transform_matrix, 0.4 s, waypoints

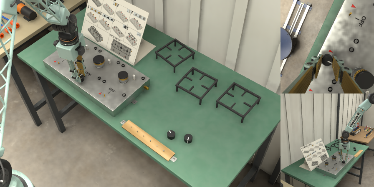R 669 307 90, 0 0 -100, 95 32 0, 35. Camera 22 -810 1435, 43 46 -78, 67 -74 -6
matrix: -0.318 0.948 -0.001 0.669 0.948 0.318 -0.002 0.307 -0.002 -0.002 -1.000 0.090; gripper: 0.035

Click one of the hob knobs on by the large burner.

matrix: -0.319 0.948 -0.002 0.669 0.948 0.319 -0.003 0.307 -0.002 -0.003 -1.000 0.092; gripper: 0.050
